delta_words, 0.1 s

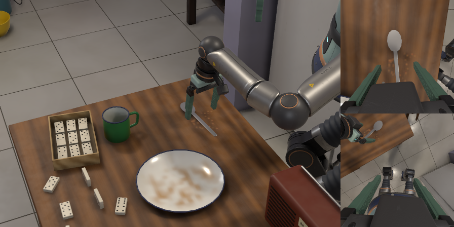R 243 719 1411, 0 100 0, 18 0 98, 80. L 77 965 1269, -9 99 14, 84 0 54, 80. Camera 1007, -1 61 79, 100 1 0

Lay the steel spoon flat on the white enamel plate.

R right 0 L down 1 away 4 tipaway 0
